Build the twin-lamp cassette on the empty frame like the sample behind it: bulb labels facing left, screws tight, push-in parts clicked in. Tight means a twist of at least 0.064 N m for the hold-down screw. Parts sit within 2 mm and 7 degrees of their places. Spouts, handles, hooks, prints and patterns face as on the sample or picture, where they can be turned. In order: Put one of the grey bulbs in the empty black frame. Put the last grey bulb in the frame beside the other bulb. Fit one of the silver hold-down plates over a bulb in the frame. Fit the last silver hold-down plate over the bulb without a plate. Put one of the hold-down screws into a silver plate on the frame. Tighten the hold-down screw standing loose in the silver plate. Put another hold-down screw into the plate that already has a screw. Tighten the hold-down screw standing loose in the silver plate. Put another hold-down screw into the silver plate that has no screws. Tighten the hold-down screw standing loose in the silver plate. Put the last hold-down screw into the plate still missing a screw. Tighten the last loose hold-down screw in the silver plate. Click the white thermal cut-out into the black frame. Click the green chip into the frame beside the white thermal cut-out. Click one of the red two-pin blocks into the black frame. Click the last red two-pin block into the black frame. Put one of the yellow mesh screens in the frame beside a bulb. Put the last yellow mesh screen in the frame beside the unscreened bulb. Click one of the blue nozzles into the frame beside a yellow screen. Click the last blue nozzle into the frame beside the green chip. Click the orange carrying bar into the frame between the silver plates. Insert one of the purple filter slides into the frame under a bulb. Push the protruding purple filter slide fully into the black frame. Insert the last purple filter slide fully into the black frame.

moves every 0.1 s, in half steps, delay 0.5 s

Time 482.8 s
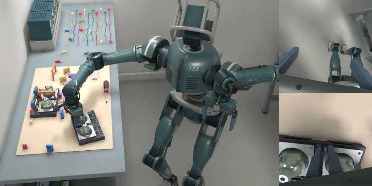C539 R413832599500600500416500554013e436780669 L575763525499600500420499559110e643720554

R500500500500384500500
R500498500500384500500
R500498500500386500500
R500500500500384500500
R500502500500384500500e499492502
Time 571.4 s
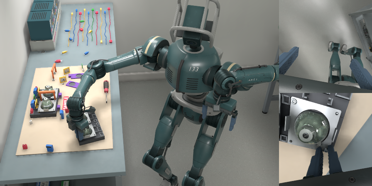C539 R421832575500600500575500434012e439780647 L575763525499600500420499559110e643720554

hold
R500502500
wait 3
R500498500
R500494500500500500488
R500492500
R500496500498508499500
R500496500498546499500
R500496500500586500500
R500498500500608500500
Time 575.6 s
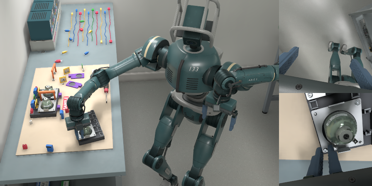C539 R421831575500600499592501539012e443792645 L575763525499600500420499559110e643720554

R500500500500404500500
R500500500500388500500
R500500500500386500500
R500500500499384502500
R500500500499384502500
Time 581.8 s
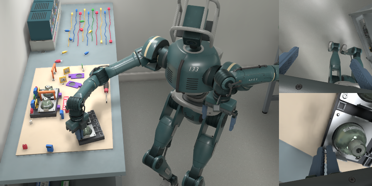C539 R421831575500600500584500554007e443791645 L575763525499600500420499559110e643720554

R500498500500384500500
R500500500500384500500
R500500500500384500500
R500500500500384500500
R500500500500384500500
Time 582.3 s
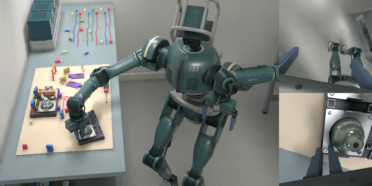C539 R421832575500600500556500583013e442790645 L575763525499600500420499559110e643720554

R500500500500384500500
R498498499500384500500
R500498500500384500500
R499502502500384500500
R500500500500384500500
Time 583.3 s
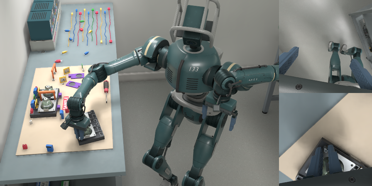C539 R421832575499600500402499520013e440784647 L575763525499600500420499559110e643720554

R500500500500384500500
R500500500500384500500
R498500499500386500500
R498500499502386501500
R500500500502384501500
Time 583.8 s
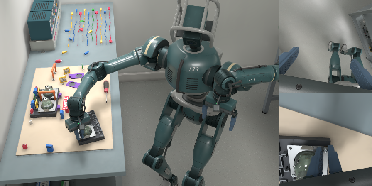C539 R422832575499600499440499420013e440782647 L575763525499600500420499559110e643720554

R502498501500382500500
R499500502500390500500
R500500500500430500500
R500500500
hold
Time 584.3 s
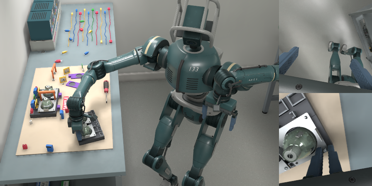C539 R421832574499600500528500404013e439780647 L575763525499600500420499559110e643720554

hold
R500500500500500500500
R500502500500500500487
hold
R500500500500508500500
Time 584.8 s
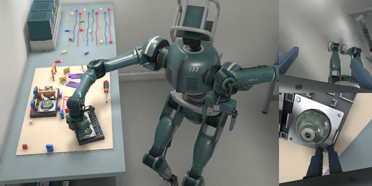C539 R422832575500600499579500438013e439779648 L575763525499600500420499559110e643720554

R500500500500546500500
R500500500500588500500
R500500500500610500500
R500500500500616500500
R500500500500616500500
R500500500500614500500e504514497
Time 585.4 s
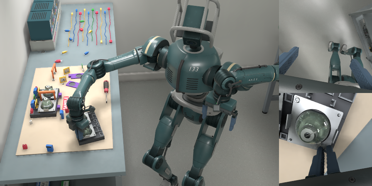C539 R422832575500600499570500429007e439780648 L575763525499600500420499559110e643720554

R500500500498616499500
R500500500498616499500
R500500500500616500500
R500500500500616500500
R500500500500616500500
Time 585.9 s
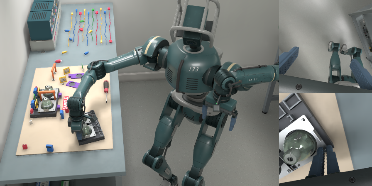C539 R422832575499600500479500402007e440781647 L575763525499600500420499559110e643720554

R500500500500616500500
R500500500500616500500
R500500500500616500500
R500500500500616500500
R500500500500616500500
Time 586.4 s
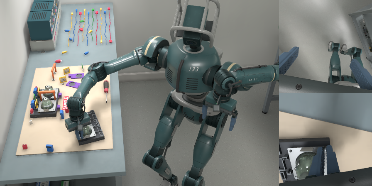C539 R421832575500600500405500468007e440784647 L575763525499600500420499559110e643720554

R500500500500616500500
R500500500500616500500
R500500500500616500500
R500500500500616500500
R500500500500616500500
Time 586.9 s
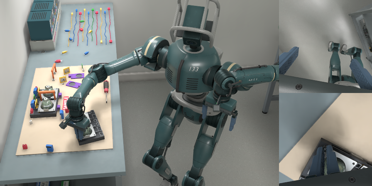C539 R421832575500600500431500572007e441786646 L575763525499600500420499559110e643720554

R500500500500616500500
R500500500500616500500e507518495
R500500500500616500500
R500500500500616500500
R500500500500600500510
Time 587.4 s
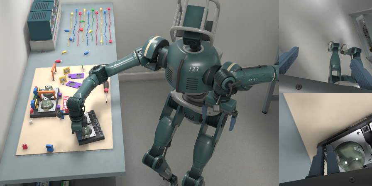C539 R421832575500600500516500599007e442788646 L575763525499600500420499559110e643720554

R500500500500524500505
R501500498500440500500
R500500500500394500500
R500500500500384500500
R500500500500384500500
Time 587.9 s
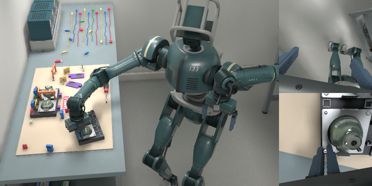C539 R421832575499600500592501540012e443792645 L575763525499600500420499559110e643720554

R500500500500384500500
R499500502500384500500
R500500500500382500500
R500498500500384500500
R500500500500386500500
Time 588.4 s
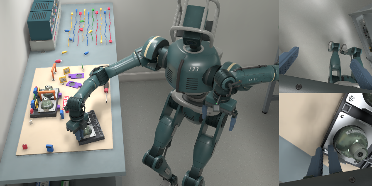C539 R421832574500600499537501593012e442789646 L575763525499600500420499559110e643720554

R500500500500386500500
R500500500500384500500
R500500500500382500500
R500500500500384500500
R500500500500384500500
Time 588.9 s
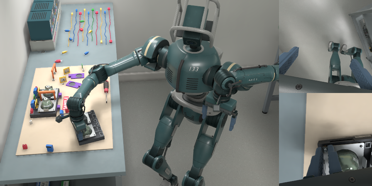C539 R421832575500600500440500580012e441786646 L575763525499600500420499559110e643720554

R500500500500384500500
R500500500500384500500
R500500500500384500500
R498498499500384500500
R500498500500384500500
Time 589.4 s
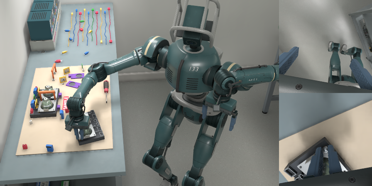C539 R421832575500600500402500479012e440783647 L575763525499600500420499559110e643720554

R500500500500384500500
R500500500500382500500
R498500499500384500500
R500500500500384500500
R500500500500384500500
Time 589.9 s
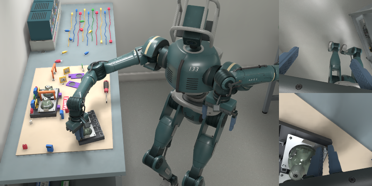C539 R421832575500600500458500409012e440781647 L575763525499600500420499559110e643720554

R500500500500392500500
R500500500500430500500
R500500500500470500500
hold
hold
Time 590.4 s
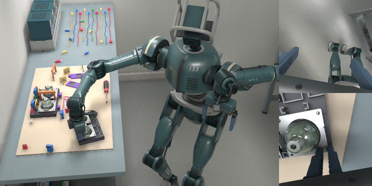C539 R422832574500600499557500418012e439780647 L575763525499600500420499559110e643720554

R500500500
R500500500500502500488
hold
R499502502500508500500
R499502502500546500500
R500502500500588500500
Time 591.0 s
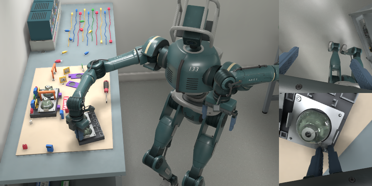C539 R421832575500600499579500439012e439779647 L575763525499600500420499559110e643720554

R500502500500610500500
R500502500500614500500
R500502500500616500500
R500502500500616500500
R500502500500616500500e504514497
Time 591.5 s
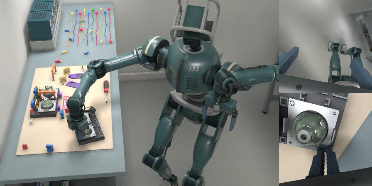C539 R421832575500600499557500418007e439780647 L575763525499600500420499559110e643720554

R500502500498616499500
R500502500498616499500
R500502500500616500500
R501502498500616500500
R501502498500616500500
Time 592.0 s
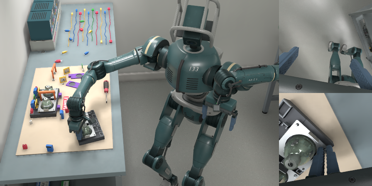C539 R421832575500600500450500414007e440782647 L575763525499600500420499559110e643720554

R501502498500616500500
R500502500500618500500
R498502499500616500500
R498502499500610500500
R498502499500584500500
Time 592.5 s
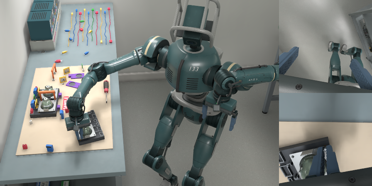C539 R421832575500600500400500499007e440784647 L575763525499600500420499560110e643720554

R498502499500558500500
R498502499500544500500
R498502499500538500500
R498502499500538500500
R498502499500542500500
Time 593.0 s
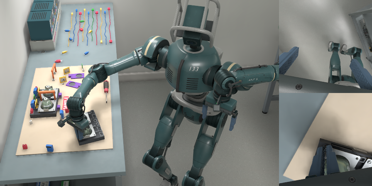C539 R422832575500600500436500577007e441786646 L575763525499600500420499559110e643720554

R498502499500568500500
R498502499500596500500
R498502499500612500500
R500502500500616500500e506518497
R500502500500616500500
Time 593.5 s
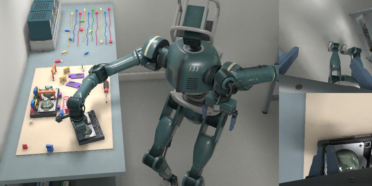C539 R422832575500600500465500594007e441786646 L575763525499600500420499559110e643720554

R500502500500616500500
R500502500500616500500
R500502500500602500510
R500502500500524500506
R500502500500440500500
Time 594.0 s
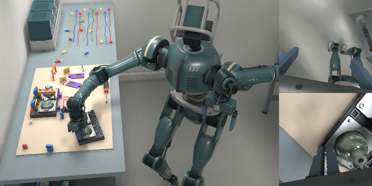C539 R421832575500600499555501584007e442790645 L575763525499600500420499559110e643720554

R499500502500394500500
R500498500500386500500
R498498499500384500500
R498500499500384500500
R499500502500384500500
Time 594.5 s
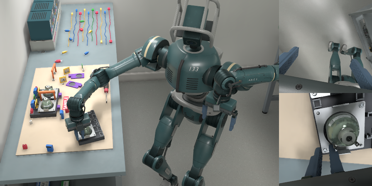C539 R421832575500600499584501554013e443791645 L575763525499600500420499559110e643720554

R500500500500384500500
R500500500500384500500
R500500500500384500500
R500498500500384500500
R500500500500384500500
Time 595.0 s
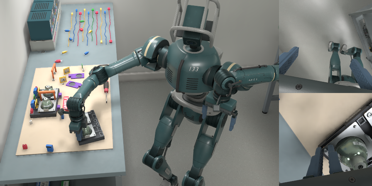C539 R421832575500600500498500600013e441787646 L575763525499600500420499559110e643720554

R500500500500384500500
R500500500500384500500
R500498500500384500500
R500500500500384500500
R500500500500384500500
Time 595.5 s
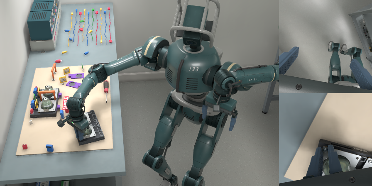C539 R421832575500600500413500549013e441785646 L575763525499600500420499559110e643720554

R500500500500384500500
R500500500500384500500
R500500500500384500500
R500500500500384500500
R498500499500384500500
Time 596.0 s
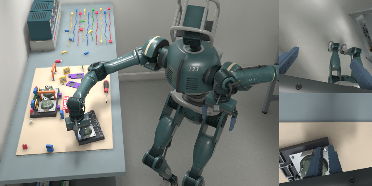C539 R421832575499600500419499442013e440782647 L575763525499600500420499559110e643720554

R498500499500384500500
R500500500500384500500
R500500500502384501500
R500500500502392501500
R500500500500430500500
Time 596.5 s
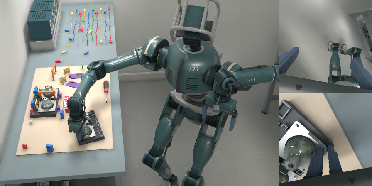C539 R421832575499600499498499400013e439781647 L575763525499600500420499559110e643720554

R500500500500472500500
hold
hold
hold
R500500500500500500487
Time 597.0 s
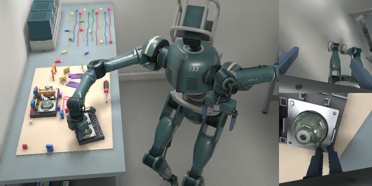C539 R421832575500600499578500438013e439779647 L575763525499600500420499559110e643720554

hold
R500500500500508500500
R500500500500546500500
R500500500500588500500
R500500500500610500500
R500500500500616500500
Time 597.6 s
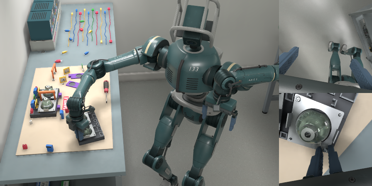C539 R421832575500600500579500439008e439779647 L575763525499600500420499559110e643720554

R500500500498616499500
R500500500498614499500e502514501
R500500500500616500500
R501500498500616500500
R501500498500616500500
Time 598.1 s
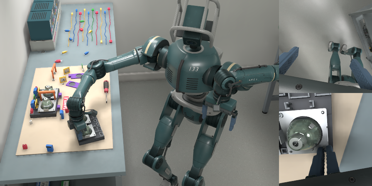C539 R421832575500600500518500402007e439780647 L575763525499600500420499559110e643720554

R501500498500616500500
R501500498500616500500
R501500498499616502500
R501500498499616502500
R501500498498616499500
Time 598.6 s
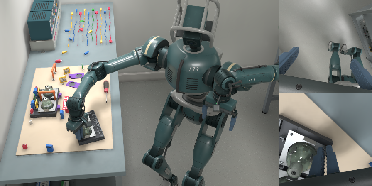C539 R421832575500600500426500433007e440783647 L575763525499600500420499560110e643720554

R501500498498616499500
R499500497500616500500
R499500497500616500500
R499500497500616500500
R500500500499616502500
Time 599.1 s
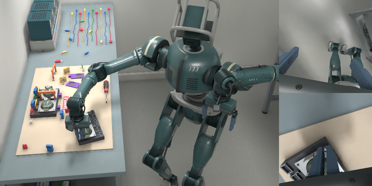C539 R421832575500600500405500530007e440784647 L575763525499600500420499559110e643720554

R500500500499616502500
R500500500500616500500e506516497
R500500500500616500500
R500500500500616500500
R500500500500616500500
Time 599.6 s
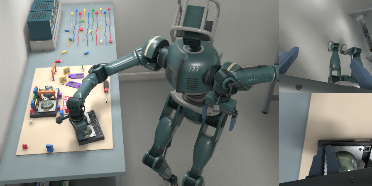C539 R421832575500600500476500597007e441786646 L575763525499600500420499559110e643720554

R500500500500616500500
R500500500500602500510
R500500500500524500506
R502502501500440500500
R500500500500394500500
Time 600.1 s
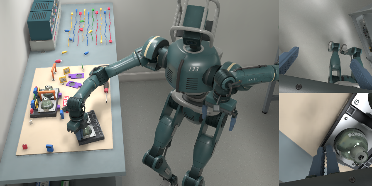C539 R421832574499600500563501578007e442790645 L575763525499600500420499559110e643720554

R500500500500384500500
R498498499500384500500
R499500502500384500500
R499500502500386500500
R500500500500384500500
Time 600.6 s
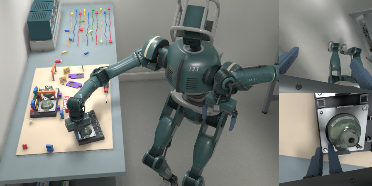C539 R422832575499600500571500570013e442790645 L575763525499600500420499559110e643720554

R501500498500384500500
R500500500500392500500
R500498500500430500500
R500500500
hold
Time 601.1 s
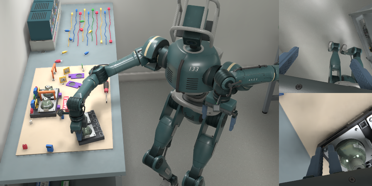C539 R421832575499600500487500599013e441787646 L575763525499600500420499559110e643720554

hold
R498500499500500500500
R498500499500500500487
hold
R500500500500508500500
